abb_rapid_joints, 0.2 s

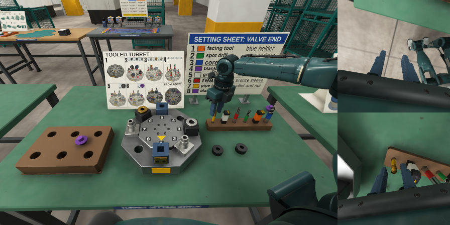R joints 102 63 -113 87 96 -78 13, 485 -405 99, 0 0 -100, 16 -99 0, 30. L joints 116 82 -102 119 -80 100 18, 353 367 215, 0 1 -100, -35 -94 0, 36. Torso joints 388. Base. Head -22 40. Camera 108 -32 505, 71 -28 -64, -37 -93 0
T_ROB_R: MoveAbsJ [101.8,63.0,-112.9,86.9,95.9,-78.1,13.1], vmax, fine, tool0;
T_ROB_R: g_MoveTo 30.2;
T_ROB_L: MoveAbsJ [116.3,81.6,-102.5,119.3,-80.1,100.3,17.7], vmax, fine, tool0;
T_ROB_L: g_MoveTo 36.0;
Set_torso [388.1];
Set_base [0.0,0.0,0.0];
Set_head [-21.9,40.2];

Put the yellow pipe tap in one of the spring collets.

T_ROB_R: MoveAbsJ [99.3,62.7,-113.1,86.4,95.1,-75.6,13.2], vmax, fine, tool0;
Set_base [-0.2,-0.1,0.0];
